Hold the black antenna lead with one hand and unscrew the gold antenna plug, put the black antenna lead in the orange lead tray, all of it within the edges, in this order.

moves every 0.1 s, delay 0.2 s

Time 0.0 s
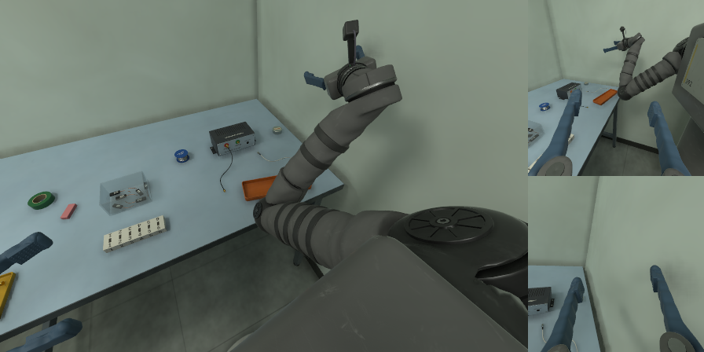C546 R544552405499515599590457508124e504613325 L431575275572509569568513427124e405632180

hold
R496504501498499501500 L502503506499500500500
R490511501495499503500 L505508517498499500500
R480521503491497505500 L509515533496499500500
R470530504487496508493 L513521548494498499494
R464537504484494509500 L516526559493497499500e497505537
R460540505482494510491 L518529565492497499491e500506543
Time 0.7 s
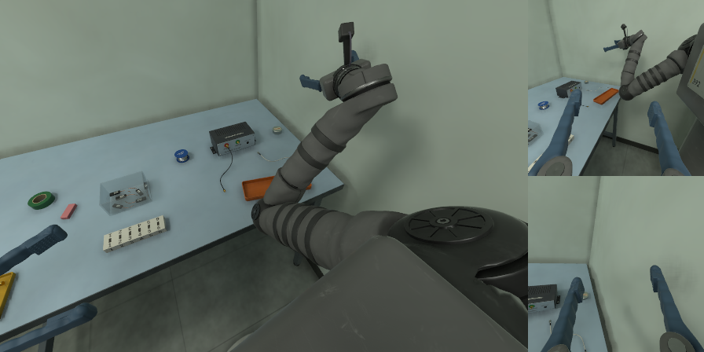C546 R539557406495523597591462513117e502613323 L433578283572511569568510427118e403633185

R459541504482494511500e491501491 L519530567492497500500e502505546
R458541505482494511488e500506494 L519530567492497500488e503504547
R458542504482493511500 L519530567492496500500e506503548
R458542504481493511487 L519531567491496500488e509502549
R458542504481493511500 L519531568491496500500
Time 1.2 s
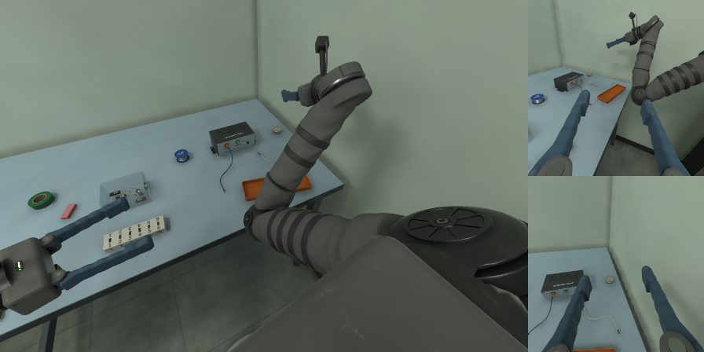C546 R523573408483544588594480528096e499614319 L440590309570517569570501429097e404635203

R458541504481493511488 L519531568491496499488
R459541504482494511500 L519531568492497499500
R458541504482494511487e495499497 L519531567492497499488
R458541503482494511500e499501498 L519531567492496500500
R459541503481493510488 L519531567491496500489
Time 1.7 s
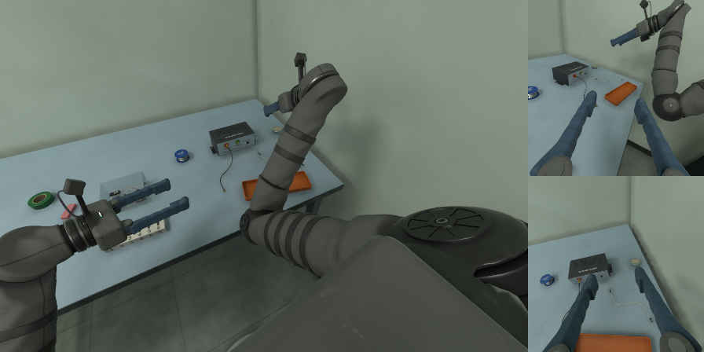C546 R506590409468561573592503538058e496613317 L447602336568524569573492432060e408634222

R459541503482493511500 L519530568491496500500e523489551
R458540503482493511487 L519530568492496500488
R458540503482494511500 L520530568492496500500
R458540503482494511495 L519531567492496500496
R458539503482494511500 L519531567492497500500
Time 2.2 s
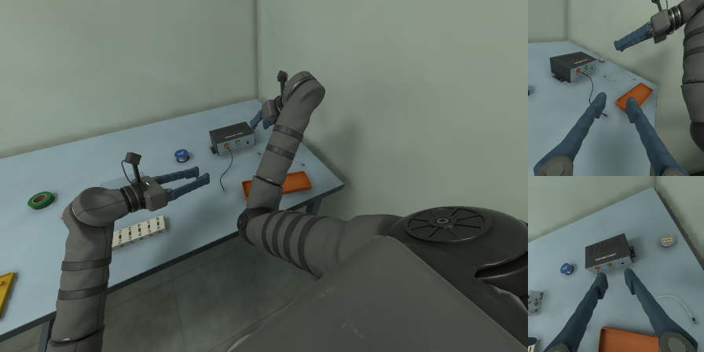C546 R490606411453571552587526543033e494612317 L455614363565532569575484436037e416629243

R459539503482494511497 L519530565492497500497e526472551
R463536503483494510500 L518527560492497500500e522469548
R467532502485495508500 L516524552493497500500e515468542
R474524501489496507500 L512518540495497500500
R482517501493498505500 L507513527497497500500
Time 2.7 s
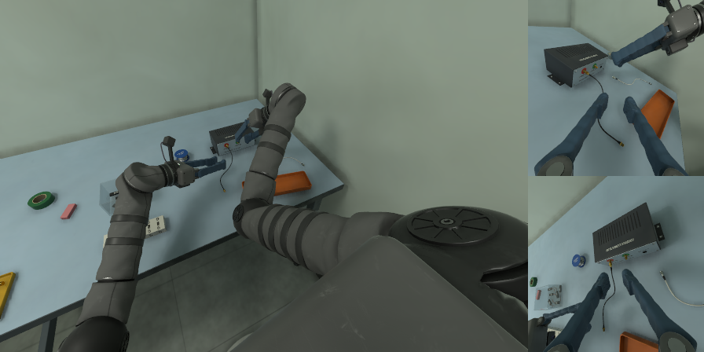C546 R474621412439573530578548540024e492608320 L462626388564539567577477440030e424618263

R489509501496499503500 L504507516498498500500
hold
hold
R500501500
hold
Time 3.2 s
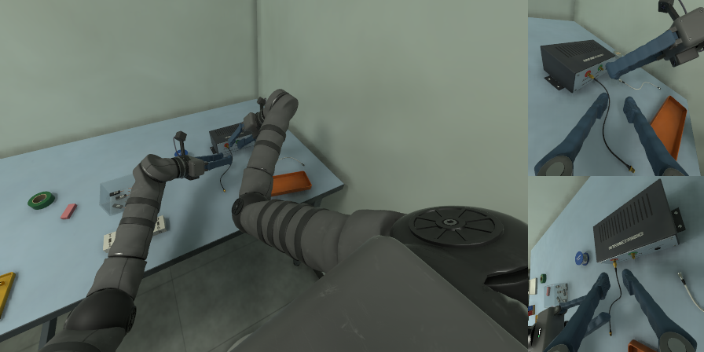C546 R469625412435573523575555538024e492606321 L464629395562541567578475443030e426612269

hold
R495505502501500499497 L502507503502501502497
R490510504501500498494 L504514507504502504493
R484515506502500497500 L507522511505504506500
R481518507502500496500 L508524512506504506489
R482517506 L509521512505503505500
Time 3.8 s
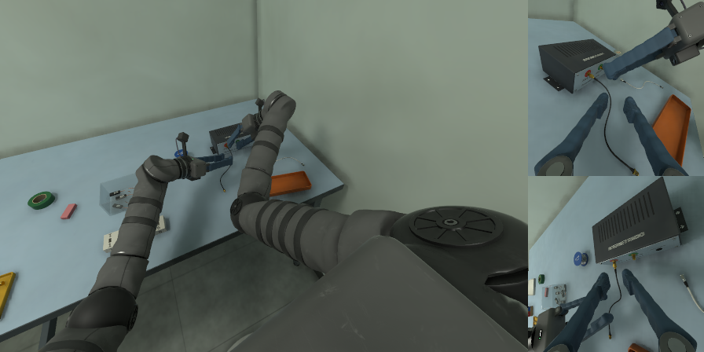C546 R467628413436573524575553539018e490605320 L465632397562541567578479441030e428611270

R486514506 L508517510
R490511505 L507511508
R492508504 L505507506500500501481
R494506503 L503504503500500501500
R496504502
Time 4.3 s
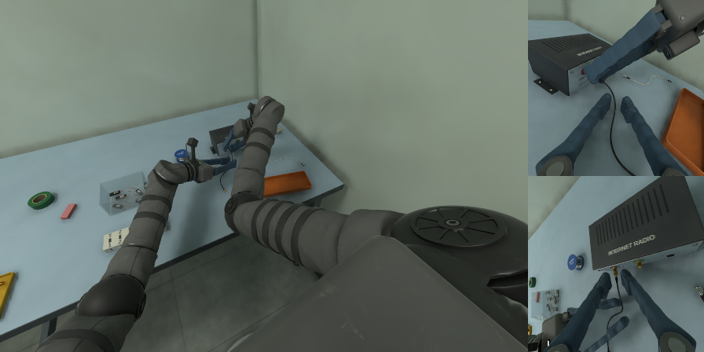C546 R461634415438575524577551539018e488603319 L468639401562540567577485438003e431608274

hold
hold
L500500500
R500500500500500499482
hold
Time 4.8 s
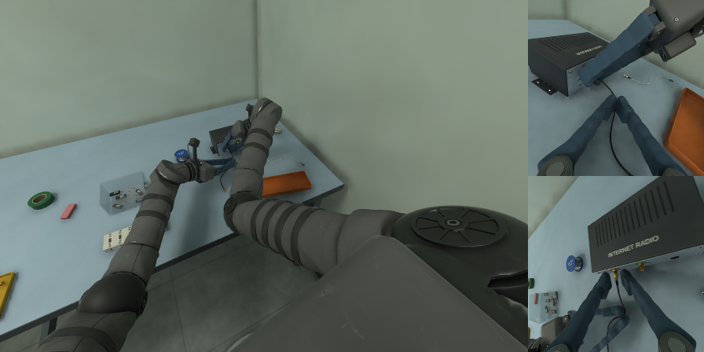C546 R460635416438575525577551539018e487603319 L468639401562541567577486438000e432607274

hold
hold
hold
hold
hold
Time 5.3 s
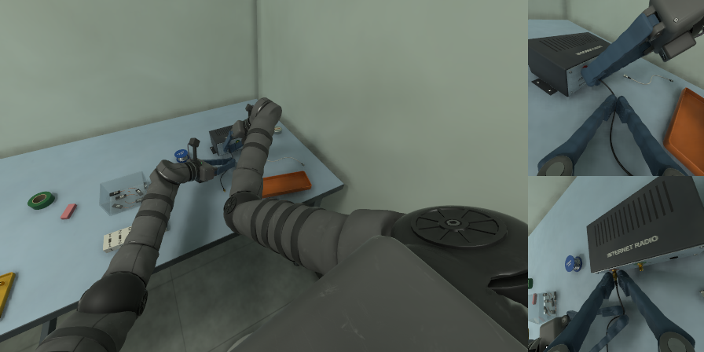C546 R460635416439575525577550539007e488603319 L468639401562541567577486438000e432607274

hold
R500500500503500495500e501505496
R501500501506500489500e502510492
R501500501509500484500e504515490
R502500501510499482500e507516490
R501500501510499481500e509517491
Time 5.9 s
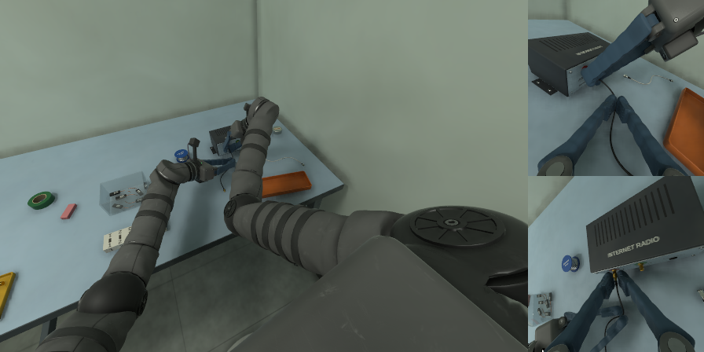C546 R460635416446579529582541541007e488605317 L468639401562541567577486438000e432607274

R501500501510499481500e510516493
R501499501510500482500e512516494
R501499501509500483500e512515496
R501499500507500488500e510511498
R500499500
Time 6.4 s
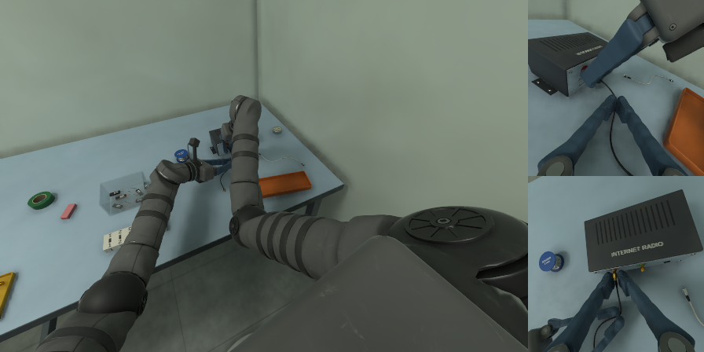C546 R461635416468586540589512545007e492612314 L468639401562541567577486438000e432607274

hold
hold
hold
hold
R500500500500500500500
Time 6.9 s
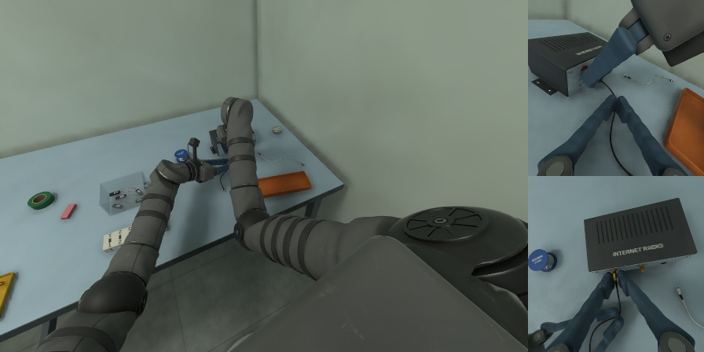C546 R461635416473586543589505545007e493613314 L468639401562541567577486438000e432607274

hold
hold
hold
R500500500500500500510
R500500500500500500508
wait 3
R500500500498499504500e506502504
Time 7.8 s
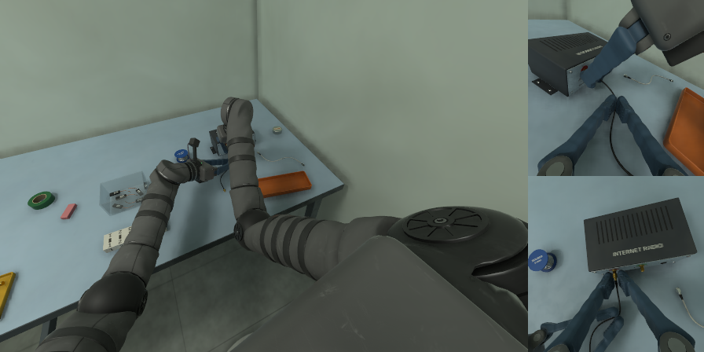C546 R461635417473586543589505545017e493613314 L468639401562541567577486438000e432607274

R500498499495499510500e510501509
R500498499490499520500
R499498499485500530500
R498498499481500537500
R498497499479500541500
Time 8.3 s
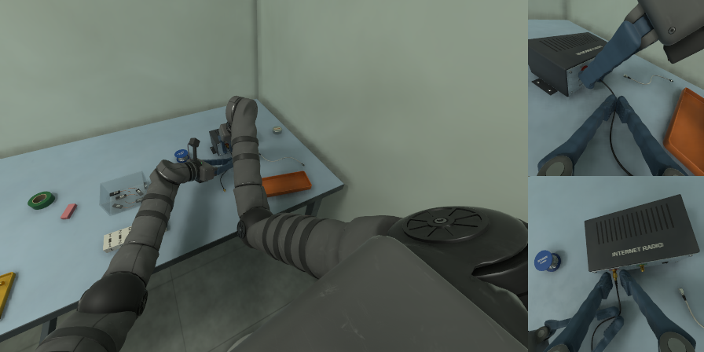C546 R461635416462585537587519545015e496613317 L468639401562541567577486438000e432607274

R498497499479500542500e510490520
R498497499479500542492e505484521
R498497499481500539500e500481519
R497497499484500532500e500482517
R498497499489500522500e501487513
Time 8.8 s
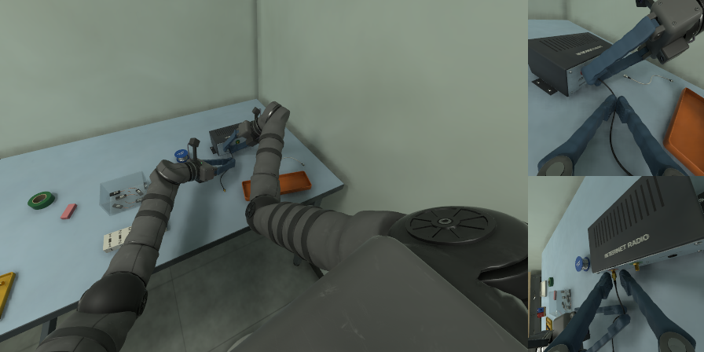C546 R460635416421559515561573531015e500609325 L468639401562541567577486438000e432607274

R499498499494500512500e500493507
R500500500
hold
R500500500500500500497
hold
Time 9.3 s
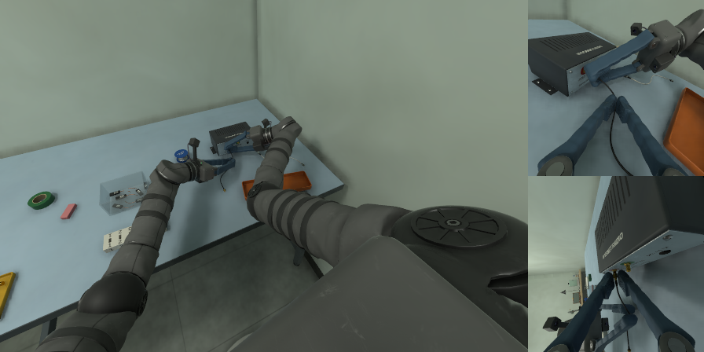C546 R460634416408539509540589521007e500605329 L468639401562541567577486438000e432607274

hold
hold
R500501500503500493500
R501501500507500485500e487497492
R501502500513500475500
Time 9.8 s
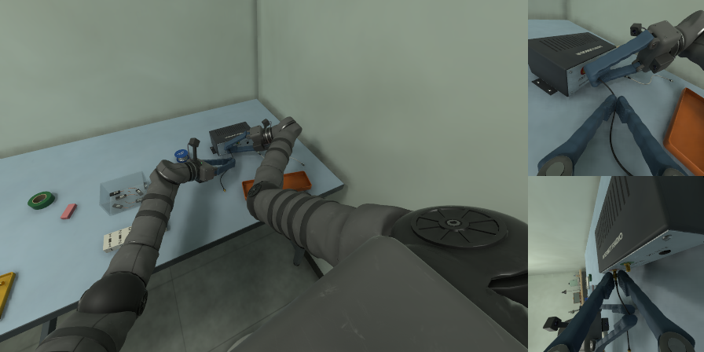C546 R460634416408539509540589521007e500605329 L468639401562541567577486438000e432607274

R502502501517500467500
R502502501520500462500
R503502501521500459500e480506473
R503501501521500459500e492516474
R503501501521500460508e505524479
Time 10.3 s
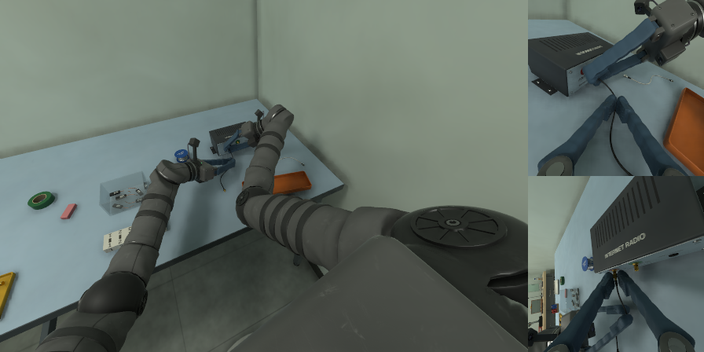C546 R460634416430568520570562536007e491605321 L468639401562541567577486438000e432607274

R503500501518499466500e513525485
R502500501514499473500e516521492
R501500500509499484500e515515498
R500500500504499493500e513510502
R499500500498499504500e511505505 L500500500
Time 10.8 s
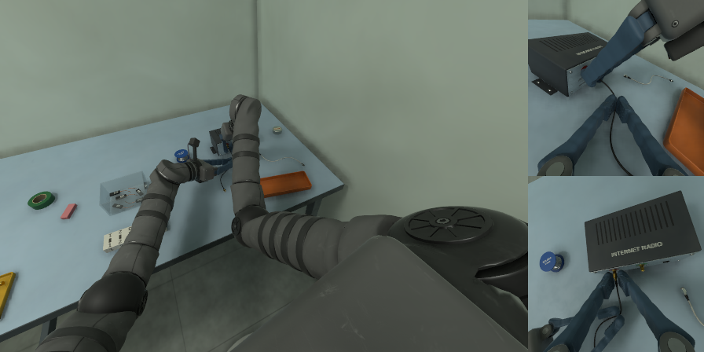C546 R462635416470586540589510545015e494613315 L468639401562541567577486438000e432607274

R499500499493500513500
R499500499488500524500
R498499499483500533500
R498499499480500539500
R498498499479500542500e509491519
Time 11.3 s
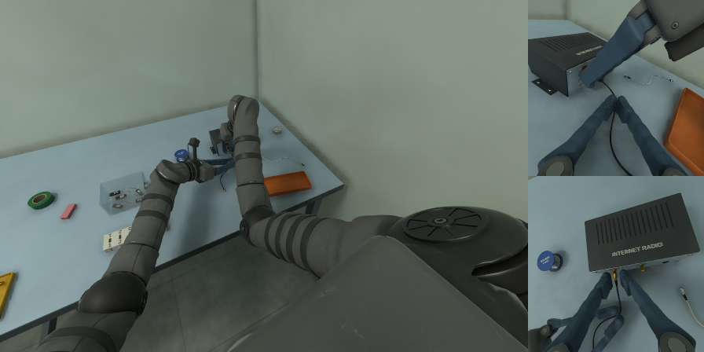C546 R461635416460584535587523544015e498614318 L468639401562541567577486438000e432607274

R498497499479500543500e503485519
R498497499480500542492e498480519
R497496499483500536500e498479519
R497497499486500528500e499482516
R498498499492500517500e499487511
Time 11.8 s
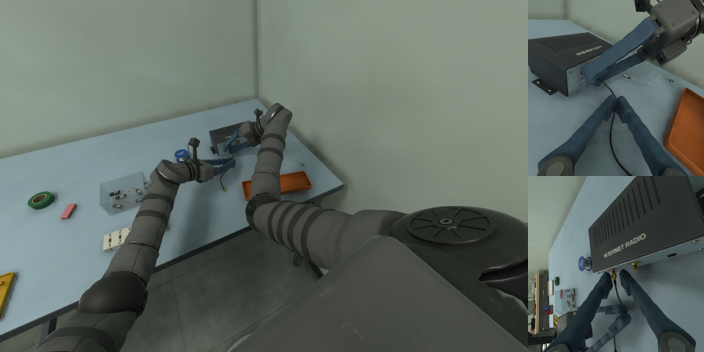C546 R460634416418556514557577529015e499608326 L468639401562541567577486438000e432607274

Re497490506
R500501500502500496500
R500501500506500487497e485493493
R501502500512500475500
R502502501516500467500e477500479
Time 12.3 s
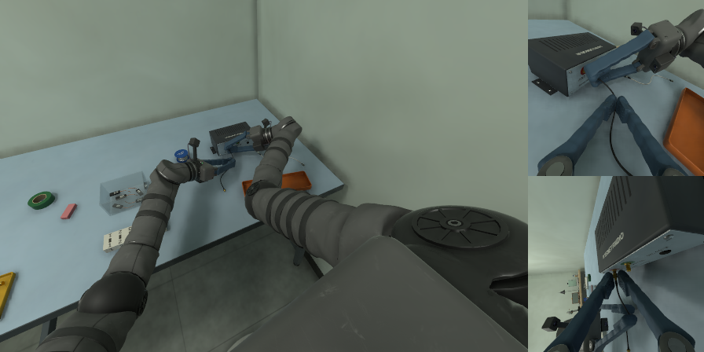C546 R460634416410542510543587523007e497604328 L468639401562541567577486438000e432607274

R502502501519500461500e477504474
R503502501521500459500e482510472
R503501501522500459500e492519473
R503501502521499460508e505526477
R502501501518499466500e513526484
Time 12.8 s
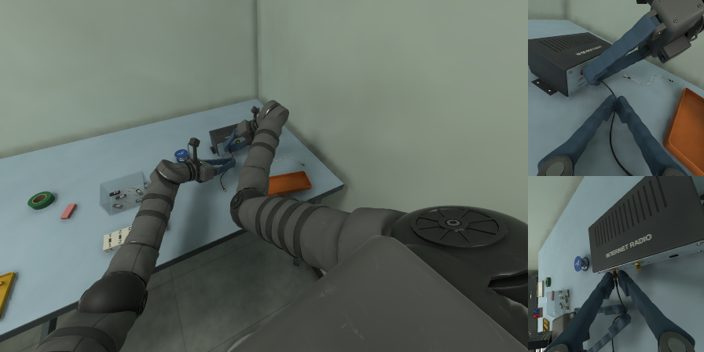C546 R461635416439575524577551539007e489605318 L468639401562541567577486438000e432607274

R502500501514499473500e515522491
R501500501509499484500e515516497
R500500500504499493500e514511502
R499500500498499504500e516507507
R499500499493500513500e514504510
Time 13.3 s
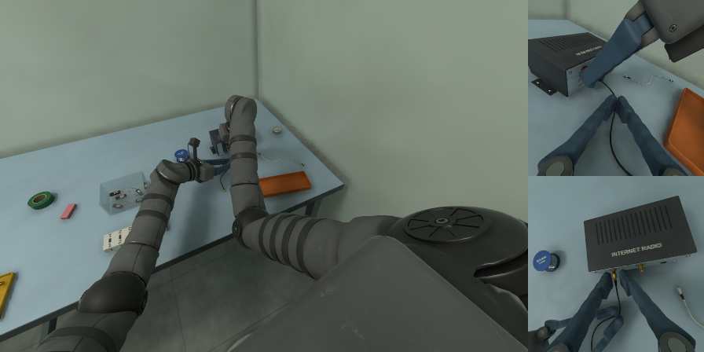C546 R462635416472586542589507545015e494613315 L468639401562541567577486438000e432607274

R499500499488500524500e512499513
R498499499483500533500e507494514
R497499499481500539500
R498498499479500542500
R498497499479500543500e506487519
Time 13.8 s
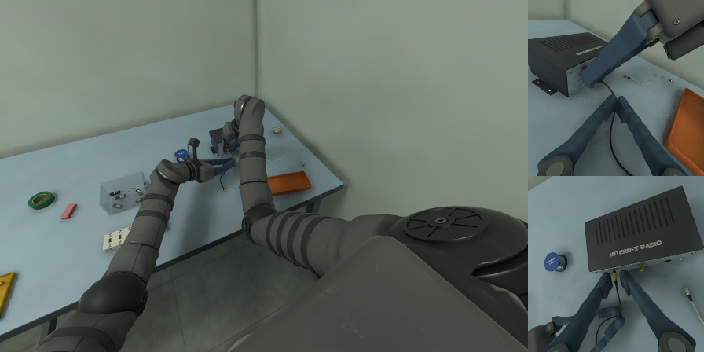C546 R461635416451582531584534542015e498613320 L468639401562541567577486438000e432607274

R498497499479500542492e502482520
R497496499483500536500e498480519
R497497499486500528500e499483516
R498498499492500517500e500489510
R500499499496500509500
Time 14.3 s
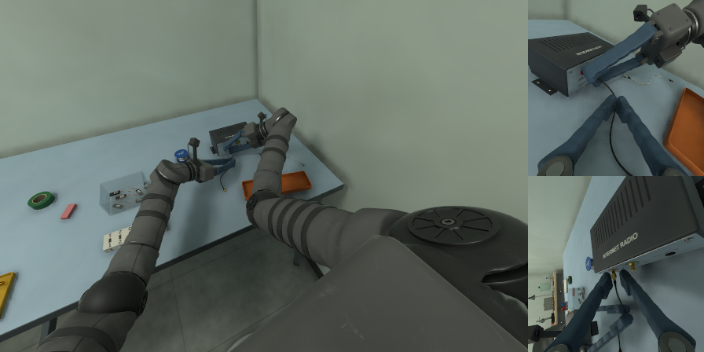C546 R460634416413549512550583526008e500607327 L468639401562541567577486438000e432607274

hold
R500500500499500500497
hold
R500500500500500499500
hold
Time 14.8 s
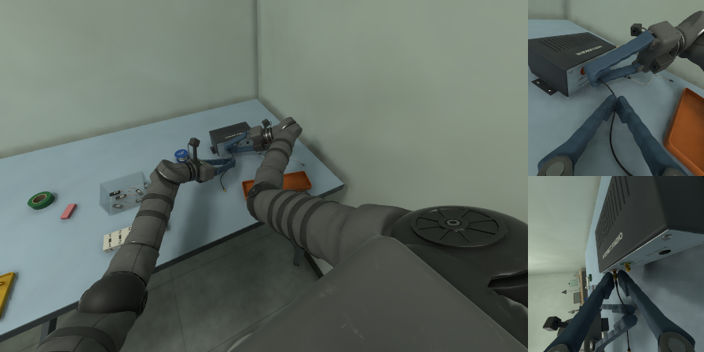C546 R460634416408539509540589521007e500605329 L468639401562541567577486438000e432607274

hold
R500501500503500493500e493497497
R501501500507500486500e487497493
R502502500513500475500
R502502500517500467500
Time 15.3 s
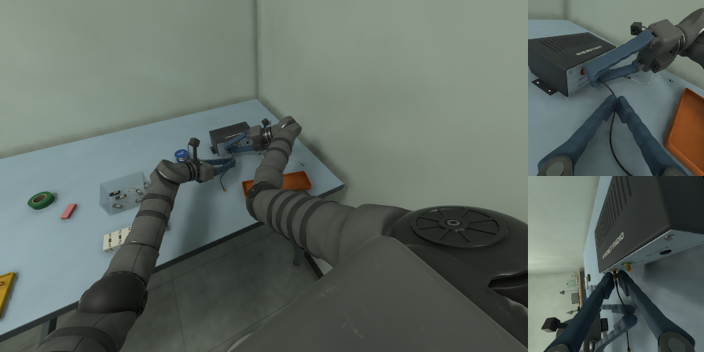C546 R460634416411544510545586523007e498605328 L468639401562541567577486438000e432607274

R502502501520500462500
R503502501521500459500e480507474
R503501501521499459500e492516475
R503501501520499460508e506524479
R503500501518499466500e513525485
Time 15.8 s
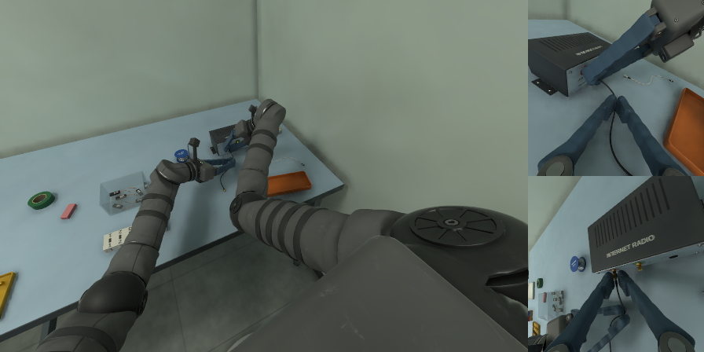C546 R461635416443578527580545540007e490606318 L468639401562541567577486438000e432607274

R502500501515499473500e516522491
R501500500509499484500e515515497
R499501500504499493500e513510502
R499500500498500504500e510504505
R499500499493500513500
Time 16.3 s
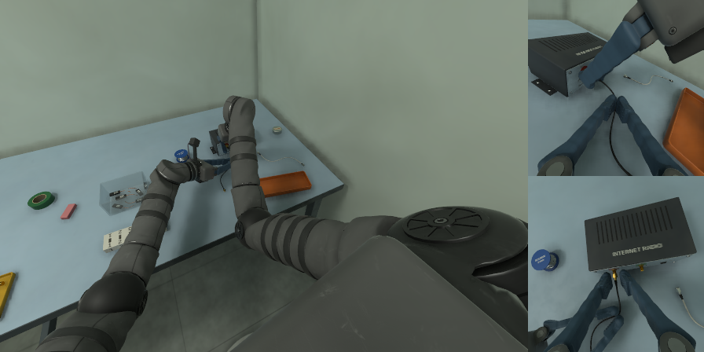C546 R461635416473586542589506546015e495614315 L468639401562541567577486438000e432607274

R498499499488500524500
R498499499483500533500
R498499499480500539500
R498498499479500542500e510491519
R499497499479500543500e503485519
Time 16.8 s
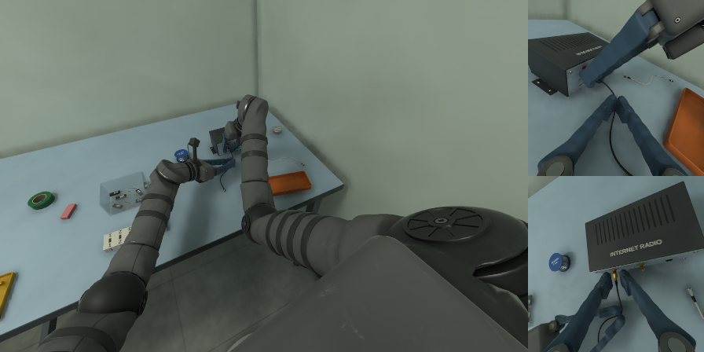C546 R461635416447580528582540541015e498613320 L468639401562541567577486438000e432607274

R498497499480500542492e498480519
R497496499483500536500e498479518
R497497499486500528500e499483516
R498498499492500517500e499487511
Re496490506
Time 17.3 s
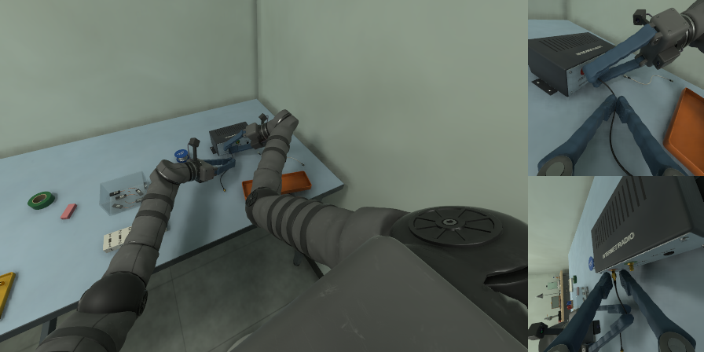C546 R460634416412546511547585524015e499606327 L468639401562541567577486438000e432607274

R500500500502500496500
R501501500506500487500
R501502500512500475497e479496486
R502502501516500467500e477500479
R502502501520500461500e475502474
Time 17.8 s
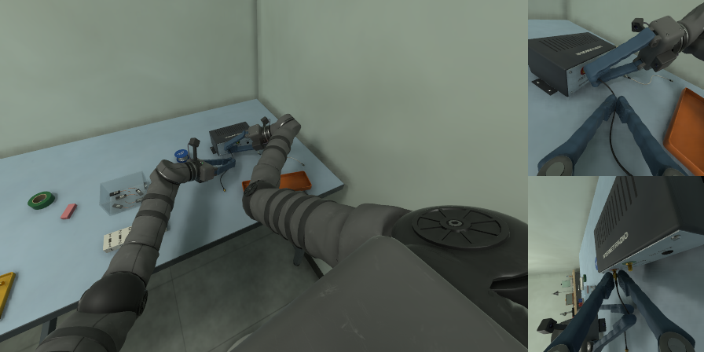C546 R460634416414549512551582526007e496603327 L468639401562541567577486438000e432607274

R503502501521500459500e481509472
R503502501522500459500e492518473
R503501501521500460508e505526477
R502501501518499466500e513526484
R502500501514499473500e516522491
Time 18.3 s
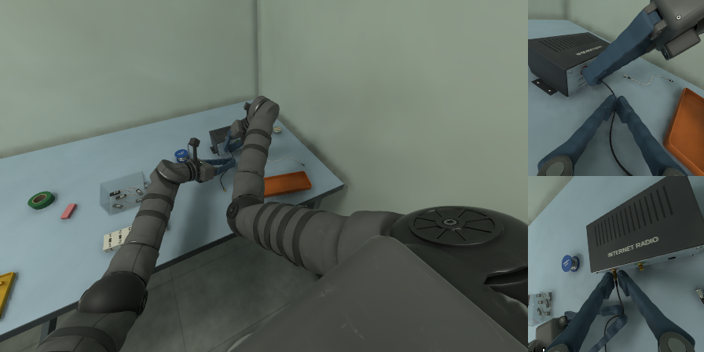C546 R461635416452582531584533542007e490608316 L468639401562541567577486438000e432607274

R500500500509499484500e515515497
R499500500504499493500e513510502
R499500500499500504500e515507507
R499500500493500513500e515504511
R499500499488500524500e512499513
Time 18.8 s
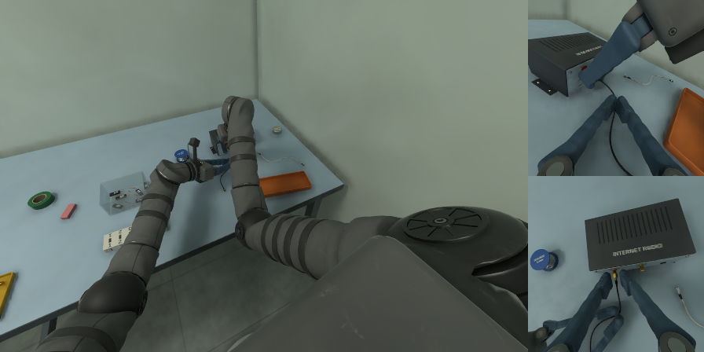C546 R461635416472586542589507545015e495614315 L468639401562541567577486438000e432607274

R498499499483500533500e508494515
R498499499481499539500e508492517
R498498499479500542500e509491518
R498497499479500542500e505487519
R498497499479500541492e501482520
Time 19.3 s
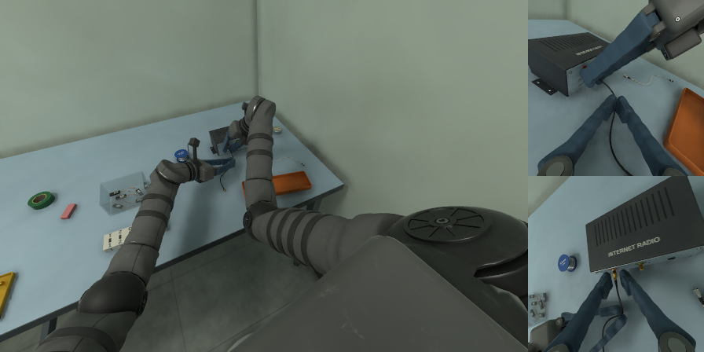C546 R461635416437574524576552539015e499612321 L468639401562541567577486438000e432607274

R498497499483500536500e499480519
R498497499486500529500e500483516
R498497499492500518500e500489510
hold
hold
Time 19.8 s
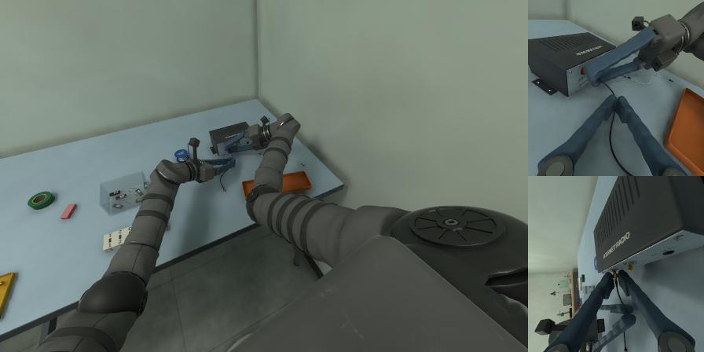C546 R460634416409541510542588522008e500606328 L468639401562541567577486438000e432607274

R500500500499500500497
hold
hold
hold
hold
R500501500504500493500
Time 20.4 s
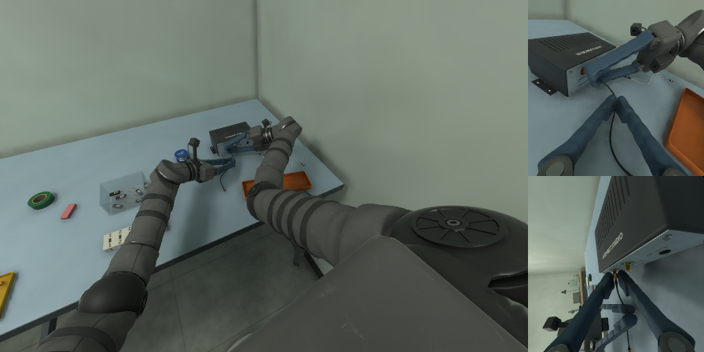C546 R460634416408539509540589521007e500605329 L468639401562541567577486438000e432607274

R501501500507500486500e487497492
R501502500513500475500
R502502500517500467500
R502502501520500462500
R503502501521500459500e480507473
R503501501521500459500e492516475
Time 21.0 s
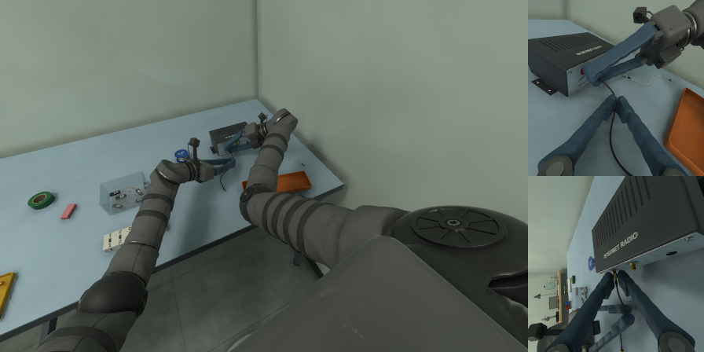C546 R460634416423561516563571532007e493605323 L468639401562541567577486438000e432607274

R503501501521500460507e505525479
R503500501518499466500e513525485
R502500501514499473500e516521492
R501500500509499484500e515515498
R499501500504499493500e513510502
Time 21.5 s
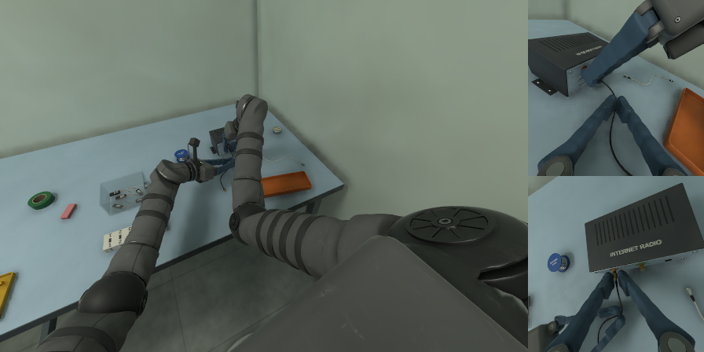C546 R461635416464585538588517544010e493612315 L468639401562541567577486438000e432607274

R499500500498499504500e511505505
R499500499493500513500
R499500499488500524500
R498499499483500533500
R498499499481500539500
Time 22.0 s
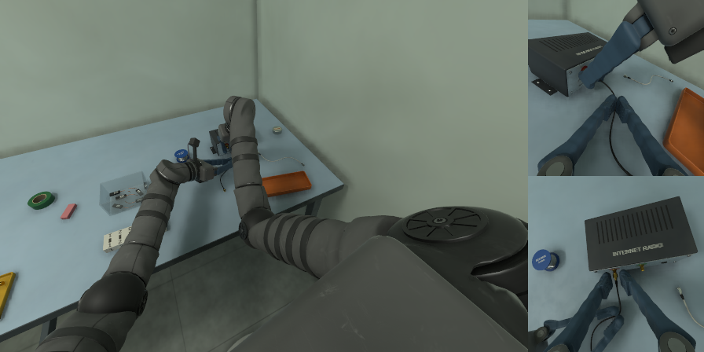C546 R461635416466586539588514545015e497614317 L468639401562541567577486438000e432607274

R498497499479500542500e509491519
R498497499479500543500e503485519
R498497499479500542492e499479521
R497497499482500536500e498479519
R497497499486500528500e499482516
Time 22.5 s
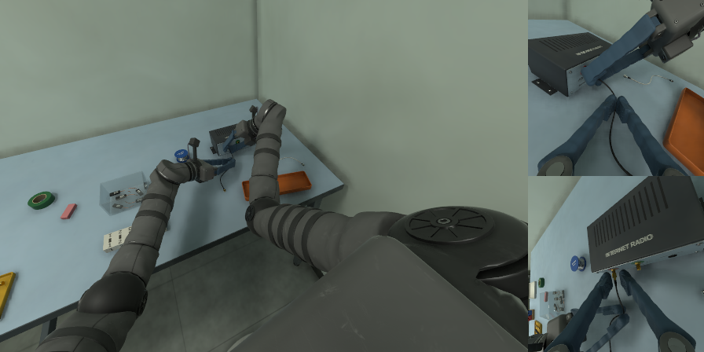C546 R461635416425564518566568533015e499610324 L468639401562541567577486438000e432607274

R498497499492500517500e499487511
R500500500497500507500e496491505
R500501500502500496500e490492499
R501501500506500487500e485493493
R501502500512500476500
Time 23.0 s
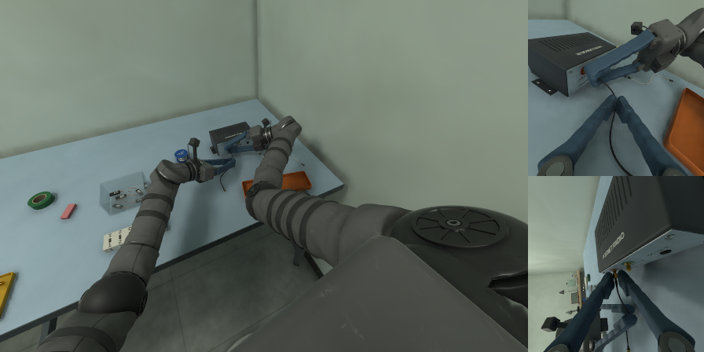C546 R460634416409540510541589522007e498604328 L468639401562541567577486438000e432607274

R502502500516500467500e478501479 L500500499
R502503501519500461500e477504474
R503502501521500459500e482510472
R503502501521500458500e493519473
R503501501521500460508e505526477
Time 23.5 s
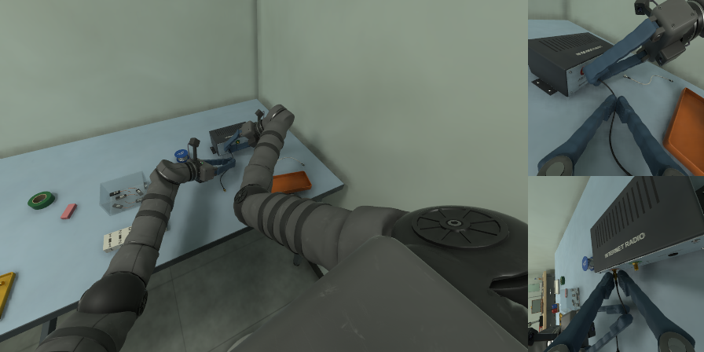C546 R461634416430568520570562535007e490604321 L468639401562541567577486438000e432607274

R502501501518499465500e512526484
R501501501515499473500e515522490
R501501501509499483500e515516497
R500501500504499493500e514511502
R499500500499499504500e516507507
